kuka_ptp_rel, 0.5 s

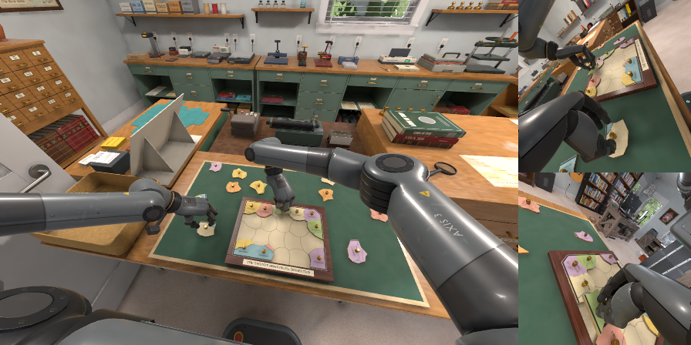R joints 84 16 -89 62 111 -106 -150, 520 -17 891, -2 0 -100, -85 -53 2, 2, tips 17 37 123, 24 56 124, 6 54 124, -13 42 57. L joints 35 102 -67 136 89 -22 -23, 405 255 880, 0 0 -100, -50 87 0, 28, tips 17 -25 123, 26 -69 125, 6 -69 124, -13 -40 67. Torso joints 684. Base. Camera 131 14 1441, 70 11 -71, 15 -99 0

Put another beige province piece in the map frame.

R: PTP_REL {A1 -0.58, A2 -1.81, A3 -0.38, A4 -2.11, A5 -1.07, A6 -0.28, A7 -1.91}
R: GRIP(0.3)
R: SET_ring({ring_x -0.2, ring_y 1.3, ring_z -0.9})
L: PTP_REL {A1 -0.05, A2 -0.17, A3 0.00, A4 -0.40, A5 0.96, A6 0.13, A7 -0.75}
